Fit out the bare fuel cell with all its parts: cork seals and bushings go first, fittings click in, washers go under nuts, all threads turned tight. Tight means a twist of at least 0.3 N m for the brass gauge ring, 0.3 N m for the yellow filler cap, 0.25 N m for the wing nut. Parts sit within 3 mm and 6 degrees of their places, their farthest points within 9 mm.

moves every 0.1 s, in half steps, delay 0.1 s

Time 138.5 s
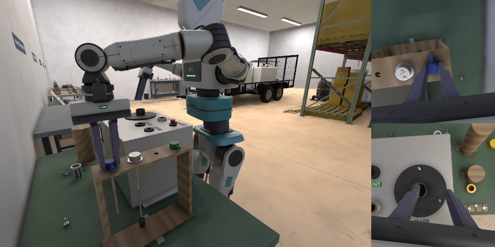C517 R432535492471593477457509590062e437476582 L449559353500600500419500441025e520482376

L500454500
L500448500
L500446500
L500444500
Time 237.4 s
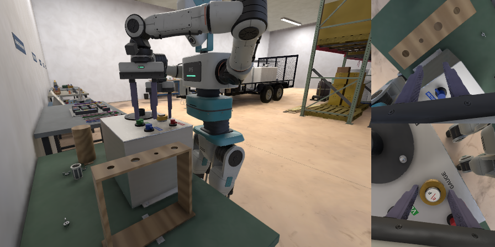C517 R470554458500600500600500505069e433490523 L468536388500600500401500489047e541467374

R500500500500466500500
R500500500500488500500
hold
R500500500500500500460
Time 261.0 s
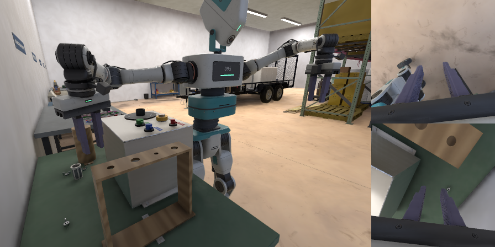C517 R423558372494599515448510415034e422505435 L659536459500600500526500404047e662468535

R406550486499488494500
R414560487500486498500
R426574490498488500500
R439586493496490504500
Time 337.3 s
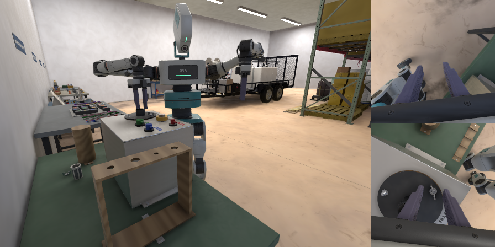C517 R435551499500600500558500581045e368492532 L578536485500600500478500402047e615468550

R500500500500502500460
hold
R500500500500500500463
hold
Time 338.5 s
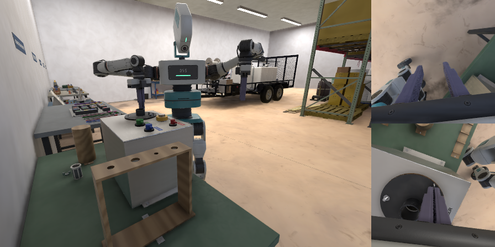C517 R435551500500600500577500564002e368492532 L578536485500600500478500402047e615468550

R500500498500598500500
R500500498500602500500
R500500498500604500500
R500500498500604500500
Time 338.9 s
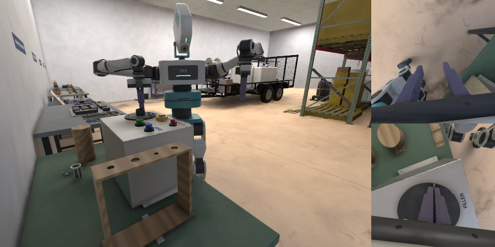C517 R435551500500600500600500494002e368491532 L578536485500600500478500402047e615468550

R500500498500604500500e498494502
R498500498500604500500
R498500498500602500500
R498500498500602500500
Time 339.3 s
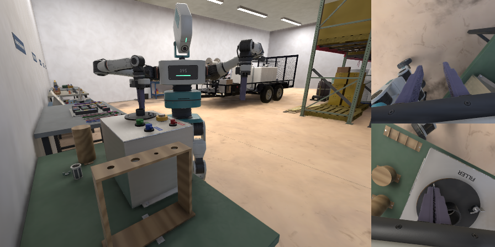C517 R436551500500600500567500426002e368491533 L578536485500600500478500402047e615468550

R498500498500604500500e500492502
R498500498500604500500
R498500498500604500500
R498500498500604500500
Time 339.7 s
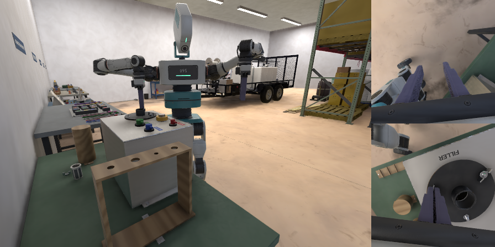C517 R436551499500600500496500400002e368490533 L578536485500600500478500402047e615468550

R498500498500604500500
R498500500500604500500e498492504
R498500500500604500500
R498500500500604500500
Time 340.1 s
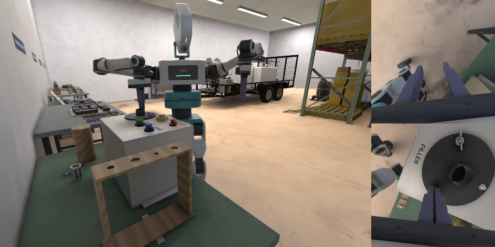C517 R436551499500600500427500432002e368489533 L578536485500600500478500402047e615468550

R498500500498602500500
R498500500498602500500
R498500500500604500500e500492502
R498500500500604500500
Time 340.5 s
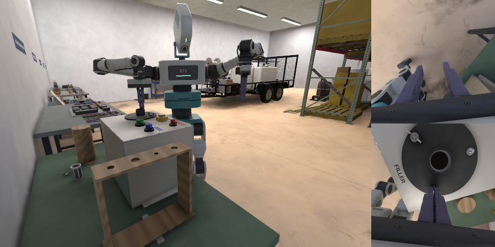C517 R435551499500600500400500502002e368488533 L578536485500600500478500402047e615468550

R498500500500604500500
R498500500500604500500
R498500500500602502500e502490500
R500500500500602502500
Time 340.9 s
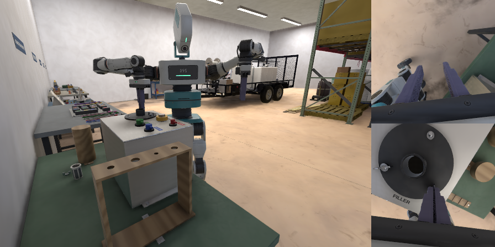C517 R435551499500600500430500571002e368487533 L578536485500600500478500402047e615468550

R500500500500604500500
R500500500500604500500
R500500500500592500500
R500500500500574500500
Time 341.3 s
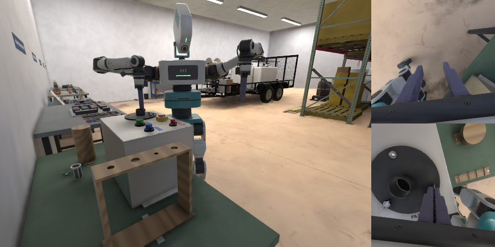C517 R435551499500600500497500600002e368487533 L578536485500600500478500402047e615468550

R500500500500550500500e504492500
R500500500500522500500
hold
hold
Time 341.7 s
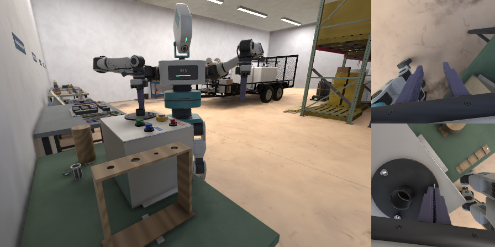C517 R435551499500600500520500598002e368486534 L578536485500600500478500402047e615468550

R500500500500500500540
R500500500500500500540
R500500500500500500540
R500500500500500500540
R500500500500500500534
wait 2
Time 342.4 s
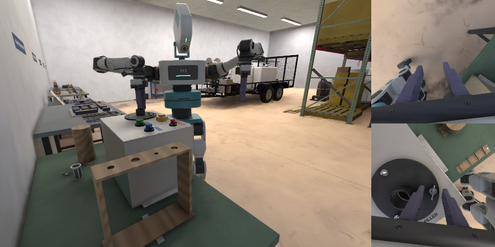C517 R435551499500600500520500598042e368486534 L578536485500600500478500402047e615468550

hold
R500500500500486500500
R500500500500464500500
R500500500500438500500
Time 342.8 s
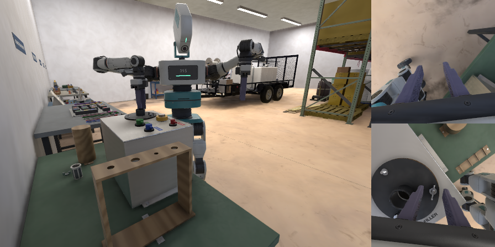C517 R435551500500600500512500599045e368486533 L578536485500600500478500402047e615468550

R500500500500416500500
R500500500500402500500
R500500498500398500500e502500498
R498500498500398500500
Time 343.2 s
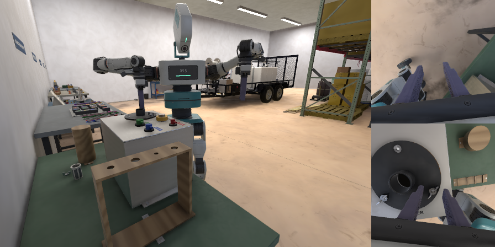C517 R435551499500600500450500586045e368487533 L578536485500600500478500402047e615468550

R500500500500396500500
R500500502500396500500
R500500500498396500500e502500500
R500500500500398500500
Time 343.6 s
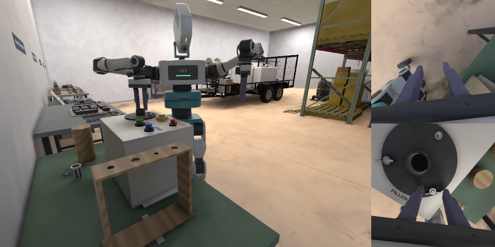C517 R435551499500600500404500527045e368488533 L578536485500600500478500402047e615468550

R500500500500398500500
R500500500500396500500
R500500500500396500500e498500502
R500500500500398500500
